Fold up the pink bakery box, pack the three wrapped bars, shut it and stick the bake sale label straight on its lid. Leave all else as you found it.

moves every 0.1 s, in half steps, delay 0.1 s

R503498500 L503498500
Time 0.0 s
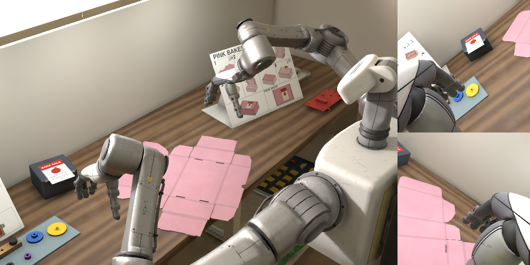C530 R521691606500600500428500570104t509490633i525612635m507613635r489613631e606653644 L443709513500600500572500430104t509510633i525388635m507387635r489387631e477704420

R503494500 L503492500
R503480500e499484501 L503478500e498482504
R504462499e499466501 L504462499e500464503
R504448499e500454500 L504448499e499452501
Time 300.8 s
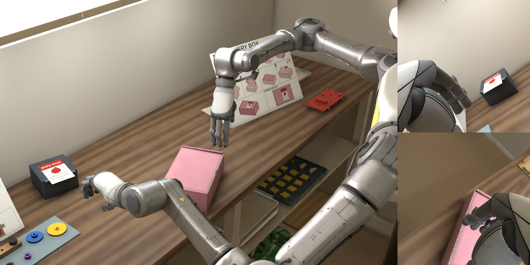C530 R528721622514598517466521408104t509490633i524609636m507612636r489613631e599661686 L437724535460585535562553443036t514475634i525423635m506423635r489423631e541718453

R504498499 B503502497
B512507488
L500500500 B524513476
B535519466
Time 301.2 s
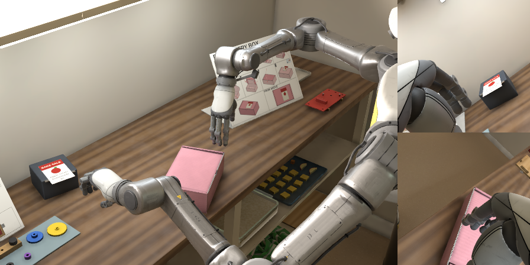C530 R527720624514598517464521409104t509490633i524609636m507612636r489613631e599661686 L434723539461584536561553441036t514475634i525423635m506423635r489423631e538718454

B541523460
B543523459
B539521462
B531517469
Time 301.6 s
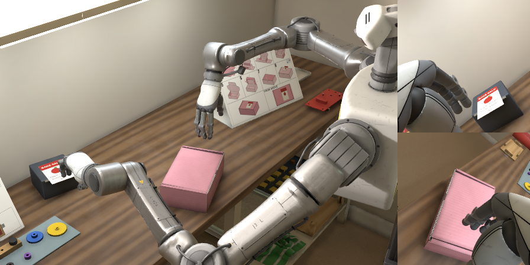C530 R516722636516598515454521414104t509490633i524609636m507612636r489613631e597661689 L414725562466585541554553435036t514475634i525423635m506423635r489423631e510718465

B520511480
hold
hold
hold
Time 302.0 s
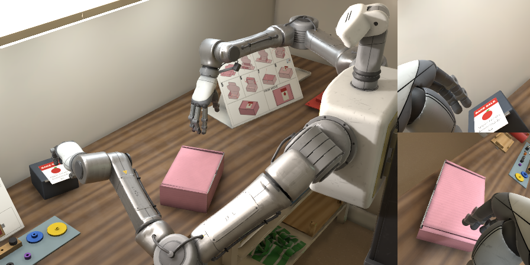C530 R513721641517598514450521416104t509490633i524609636m507612636r489613631e596661691 L408725573468585542551553432036t514475634i525423635m506423635r489423631e495718472

hold
hold
hold
hold
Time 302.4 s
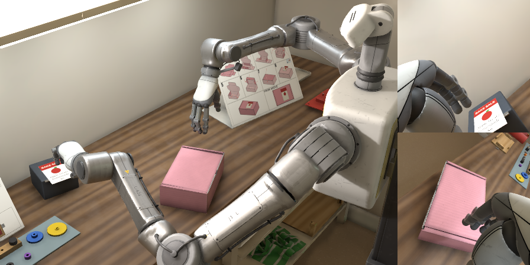C530 R514721641517598514450521416104t509490633i524609636m507612636r489613631e596661691 L408724572468585542551553432036t514475634i525423635m506423635r489423631e496718472

hold
hold
hold
L500526503511500509500
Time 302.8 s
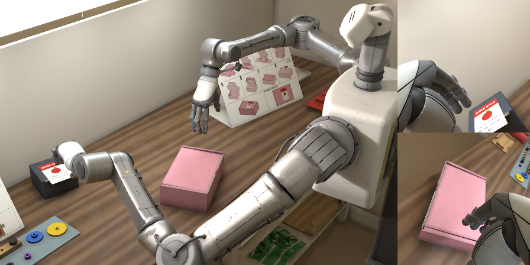C530 R514721641517598514450521416104t509490633i524609636m507612636r489613631e596661691 L408724572468585542551553432036t514475634i525423635m506423635r489423631e496718472

L497556506523502517500
L495574507529502520500
L492572510529502520500
L485564522527502518500
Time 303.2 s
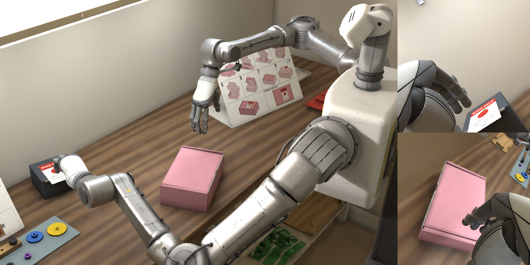C530 R514721641517598514450521416104t509490633i524609636m507612636r489613631e596661691 L407735574460573555543568441036t514475634i525423635m506423635r489423631e502725473

L477550534522500515500
L471528540511500509500
L474508540503500503500
L478496533
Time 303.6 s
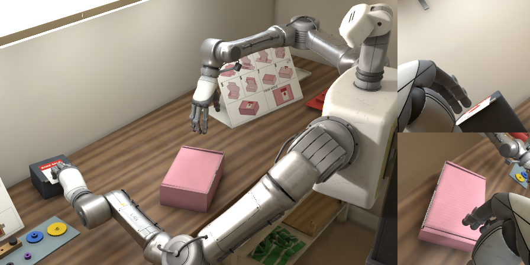C530 R514721641517598514450521416104t509490633i524609636m507612636r489613631e596661691 L401744582454562564536579450036t514475634i525423635m506423635r489423631e499724478

L486496526
L494496514
hold
hold
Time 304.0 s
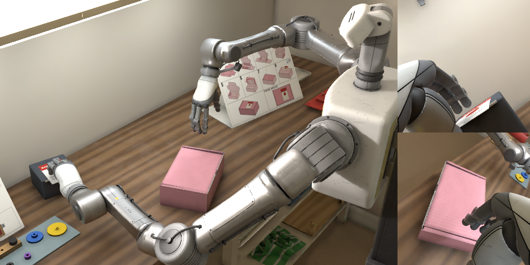C530 R514721641517598514450521416104t509490633i524609636m507612636r489613631e596661691 L398744586454562564536579450036t514475634i525423635m506423635r489423631e495721484

hold
L503498500
hold
Lt500497500i500503500m500503500r500504500
Lt501496500i500504500m500504500r500505500
Lt501496500i500504500m500504500r500505500
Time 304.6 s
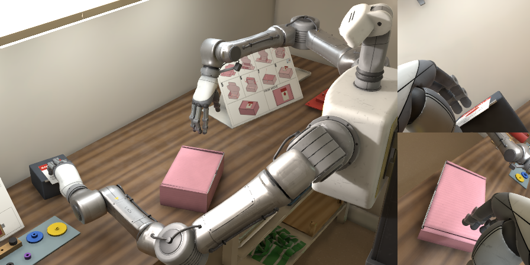C530 R514721641517598514450521416104t509490633i524609636m507612636r489613631e596661691 L397744586454562564536579450035t514475634i525424635m506423635r489424631e495721484

Lt501497500i500504500m500504500r500505500
Lt500497500i500504500m500504500r500505500
Lt500497500i500504500m500504500r500505500
Lt500497500i500504500m500504500r500505500
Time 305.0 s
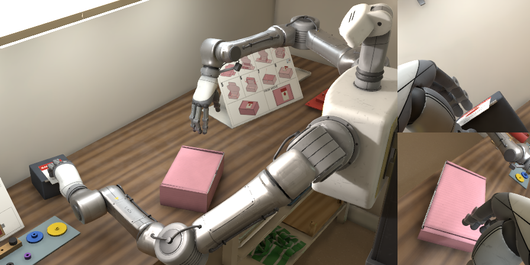C530 R514721641517598514450521416104t509490633i524609636m507612636r489613631e596661691 L397744586454562564536579450025t515470634i525429635m506429635r489431631e495721484

Lt500497500i500504500m500504500r500505500
Lt501497500i500504500m500504500r500505500
Lt501497500i500505500m500505500r500505500
Lt501496500i500505500m500505500r500505500
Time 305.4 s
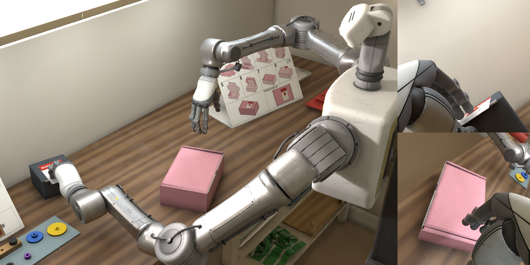C530 R514721641517598514450521416104t509490633i524609636m507612636r489613631e596661691 L397744586454562564536579450017t516467634i525434635m506434635r489437631e495721484

Li500505500m500505500r500505500
Lt501496500i500505500m500505500r500505500
Li500505500m500499500r500503500
Lt501496501i500500499r500501499
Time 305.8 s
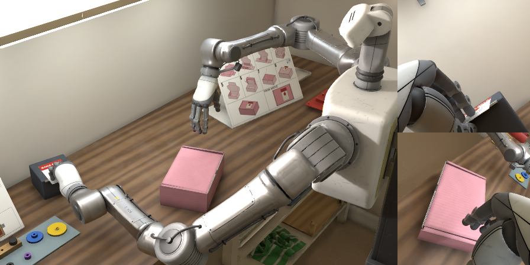C530 R514721641517598514450521416104t509490633i524609636m507612636r489613631e596661691 L397744586454562564536579450008t516463634i525439636m506439636r489443632e495721484

Lt501495500i500499499
Lt500496499i499504499m500503500r500502499
Lt500494497i499507499m500505499r500502499
Lt500495497
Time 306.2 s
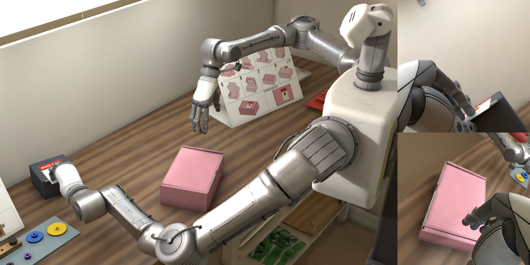C530 R514721641517598514450521416104t509490633i524609636m507612636r489613631e596661691 L398744586454562564536579450006t517461635i525439635m506438635r489443631e495721484

Lt500494498
Lt500494498m500502499
Lt500494498
Lt500494498
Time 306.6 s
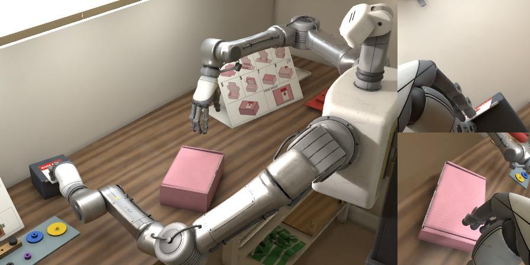C530 R514721641517598514450521416104t509490633i524609636m507612636r489613631e596661691 L397744586454561564536579450004t517461634i525442636m506440635r489444631e494721484

Lt500495499
Lt500494499e501506513
Lt500493498i499505498
Lt500494498m500502499e506512519
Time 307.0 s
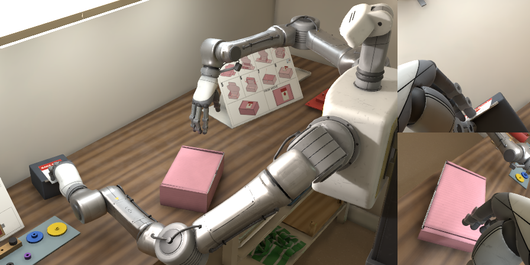C530 R514721641517598514450521416104t509490633i524609636m507612636r489613631e596661691 L397744586454561564536579450003t517461634i525442636m506440635r489444631e495721484

Lt500494498i499506498
L504502502500500500500t499495499e507512523
L503502500t499494498e510514526
Lt499495499e508514527
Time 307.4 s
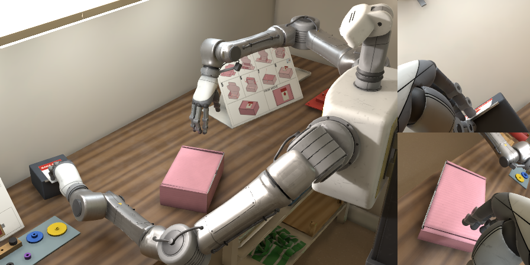C530 R514721641517598514450521416104t509490633i524609636m507612636r489613631e596661691 L397743586454561564536579450002t517460633i525442636m506441635r489444631e496724486

Lt499494499e507514526
Lt499495499e508516527
Lt499494498r500500501e508516530
Lt499494498e511514533
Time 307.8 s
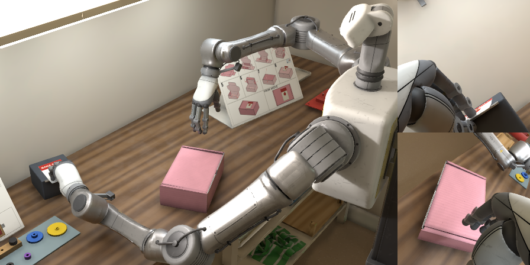C530 R514721641517598514450521416104t509490633i524609636m507612636r489613631e596661691 L398743586454561564536579450003t517460634i525442636m507440635r489444631e499727490

Lt499494498e511514536
L503502503t499495498r500502499e512514537
Lt499495498e513516542
Lt499494498e513514545
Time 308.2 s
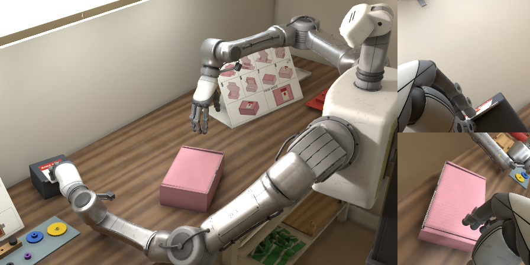C530 R514721641517598514450521416104t509490633i524609636m507612636r489613631e596661691 L397743586453561564536579450002t517460634i525442636m507441635r489444632e501730495

Lt499494498r500501500e516514548
Lt499494498e516512550
L504500502500500500500t499494498e514510549
L507488496501500501500t499494498e511508527
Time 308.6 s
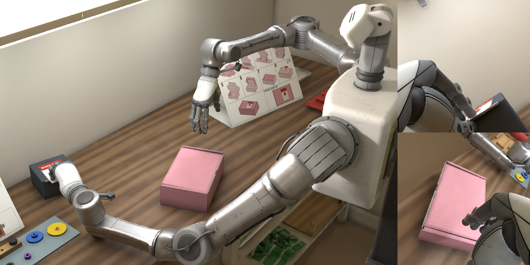C530 R514721641517598514450521416104t509490633i524609636m507612636r489613631e596661691 L397743586453561564536579450002t517460634i525442636m507441635r489444632e505734503

L512468492506500503500t498495499
L516444482508500506500t498496499i499506498m500502500r500502499
L521424476511500509500t498496499
L526412472514500509500t498496499i499503499
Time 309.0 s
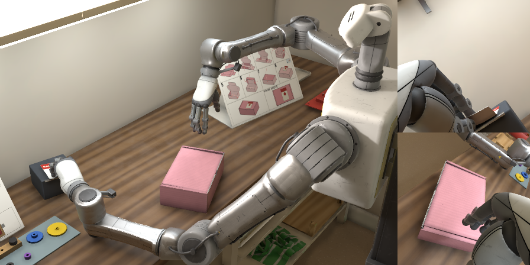C530 R514721641517598514450521416104t509490633i524609636m507612636r489613631e596661691 L399737585452558566534581453000t517458633i525445635m506442635r489445631e507736504

L534410475514498509500t498495498m500502499
L557424486511492509500t498495498
L575444497508488506500t498495498m500502499
L575470505506488503500t497495499
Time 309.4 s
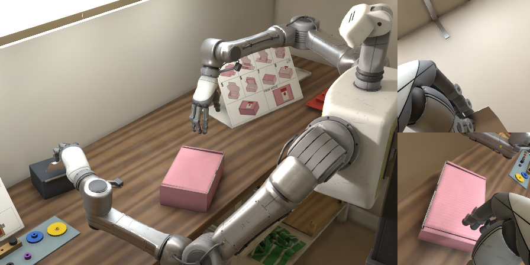C530 R514721641517598514450521416104t509490633i524609636m507612636r489613631e596661691 L406720580446549569530587461000t517458633i524445635m507442635r489446631e511739494

L565488509501490501500t497495499e523510463
L556494514501492501500t497495499e496484442
L560492519503492503500t497495498m500502499e450432397
L573498515501488501500t497495498m500503499e440416401
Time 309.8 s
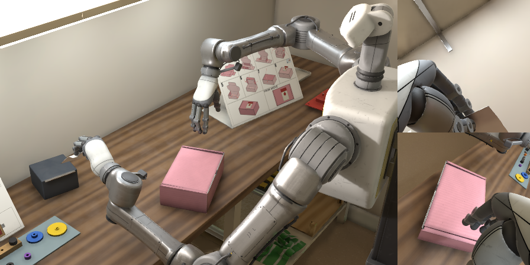C530 R514721641517598514450521416104t509490633i524609636m507612636r489613631e596661691 L420715582440546565531589466000t517458634i524445635m507443635r489446631e514739481

L584498513501486501500t497495498e469450445
L592506519499484499500t497495498e499494490
L602504527499482499500t497495498e516522515
L608502527499480499500t496495498e527538533
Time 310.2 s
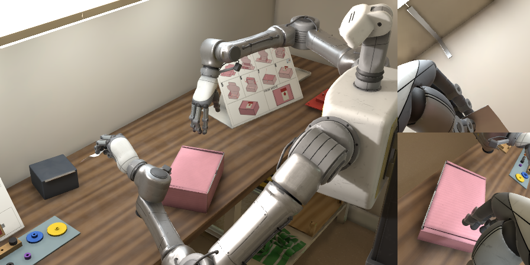C530 R514721641517598514450521416104t509490633i524609636m507612636r489613631e596661691 L436716585434546559535589469000t517458633i524445635m507443635r489446631e507728467

L608500527500480500500t496495498e534550547
L608498527501480501500t496495498e542556559
L608498527500480500500t496495498
L608498527499480501500t496494498i500503499
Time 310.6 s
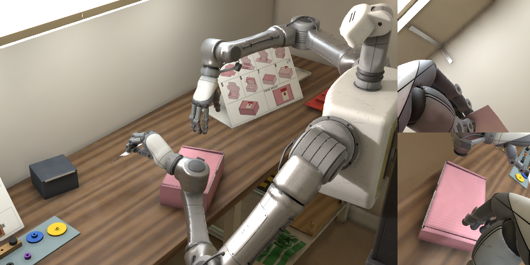C530 R514721641517598514450521416104t509490633i524609636m507612636r489613631e596661691 L458717590426547549539588475000t517458633i524445635m507444634r489446631e515738474

L606498528499480501500t496494499
L605498527501480501500t496494499e568548581
L605500527501480501500t496495498e569542583
L601500525500480500500t496494498m499503499e571534582
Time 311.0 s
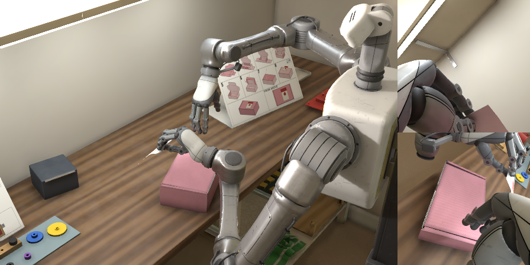C530 R514721641517598514450521416104t509490633i524609636m507612636r489613631e596661691 L480718595420547537543588480000t517458634i525445635m507444635r489446631e528749490

L595498525500480500500t496494498e557522578
L584498521501484501500t496494498e547514568
L569498516501486501500t496494498e544510555
L543496509t496494498e531506537
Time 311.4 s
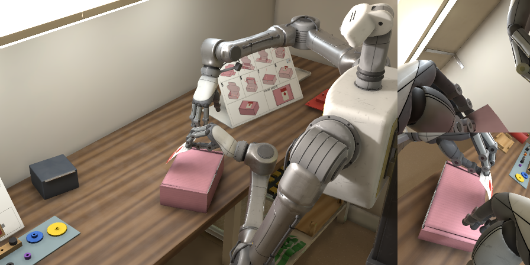C530 R514721641517598514450521416104t509490633i524609636m507612636r489613631e596661691 L500718600416547526545588486000t517458634i525445635m506444635r489446631e541755505

Lt496494498m500503498
L501498499t496494498
L499498499500500500500t496494498
Lt496494498
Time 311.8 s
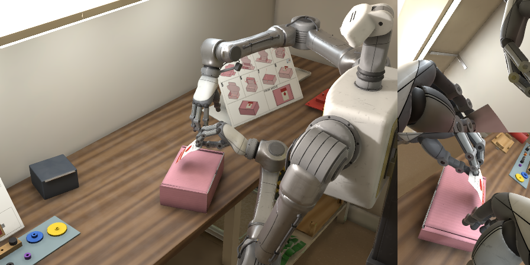C530 R514721641517598514450521416104t509490633i524609636m507612636r489613631e596661691 L506718601415547523545589488000t517458634i525445635m506444634r489446631e545756509

R498502489 L499512499501504499500t496494498
R491508475500498500500 L494530497504508499500t496494498
R482512462501494499500 L495538494504508499500t496494498
R478516455501494499500 L499534496t496494498
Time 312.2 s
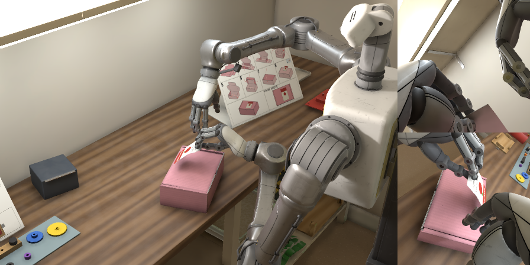C530 R513722639516598514450520416104t509490633i524609636m507612636r489613631e594662690 L505721602416547526545588488000t517458634i525445635m506444634r489446631e544756506

R477518451503494500500 L504528496t496494498
R477518451503494500500 L512524495t496494498
R477516453503494500500 L514524495t496494498
R480516456501494499500 L514524495t496494498
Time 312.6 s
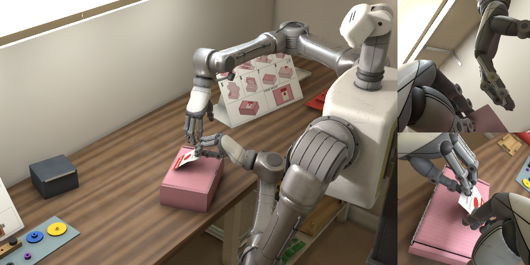C530 R508726630517597516455522414104t509490633i524609636m507612636r489613631e585665686 L506728601416547528545588488000t517458634i525445635m506444634r489446631e545756502

R482516459500494500500 L513522494t496494498
R485514465501496501500 L512522495t496494498e499500493
R487510471501496501500 L510522496t496494498
R489508475 L509518498500500497500t496494498
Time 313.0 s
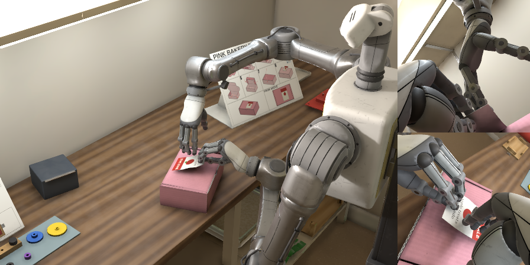C530 R504730622517597518458523412104t509490633i524609636m507612636r489613631e578668681 L508733600416547528545588488000t517458634i525445635m506444634r489446631e547757500

R490508477500498500500 L506514497t496494498
R491506478501498499500 L503506497t496494498
R495504486e485498489 L503502497t496494498
R499500493 Lt496494498
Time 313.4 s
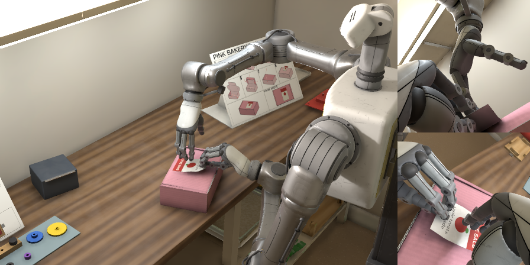C530 R501732617517597519460524412104t509490633i524609636m507612636r489613631e573669678 L509737600417548528546588488000t517458634i525445635m506444634r489446631e548757499

L501498499t496494498
Lt496494498
Lt496494498m500502499
Lt496494498
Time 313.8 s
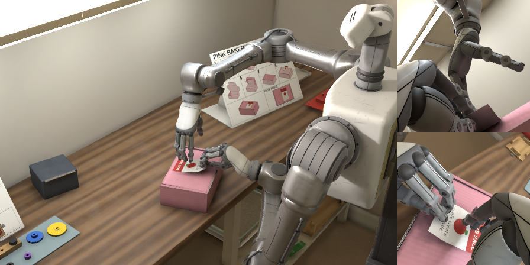C530 R501732616517597519460524412104t509490633i524609636m507612636r489613631e573668678 L509737600417548528546588488000t517458634i525445635m506444634r489446631e548757499

Lt496494498
R500498497 L500498497t496494498
Lt496494498
Lt496494498
Lt496494498
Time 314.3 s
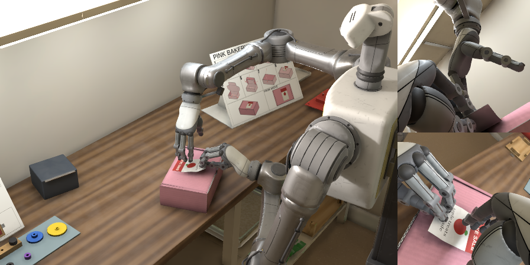C530 R501732616517597519460524412104t509490633i524609636m507612636r489613631e572669677 L509737600417548528546588488000t517458634i525445635m506444634r489446631e548757499

Lt496494498
R501502499 Lt496494498
R503514500 Lt496494498
R504524502500498503500 Lt496494498
R503522500 Lt496494498
R503518500500500500500 Lt496494498
